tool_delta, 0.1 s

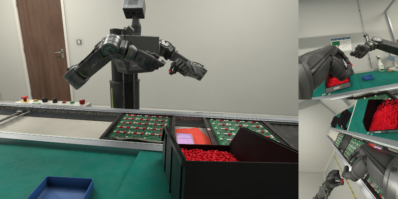R 50 48 773, 73 7 68, 57 49 -66, 9, tips 14 24 90, 14 55 92, 5 36 62, -8 34 56, -18 33 50. L 98 105 867, -68 40 -61, -12 76 63, 0, tips 15 -30 90, 16 -44 92, 5 -36 59, -8 -35 52, -18 -34 47. Camera 364, 0 27 96, 100 -1 0

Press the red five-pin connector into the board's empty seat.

R505493460494483497501t500501500i500500500m500500499r500500499l501500499 L509531523483487500501t500498499i500501500m500500500r500500500l500500500
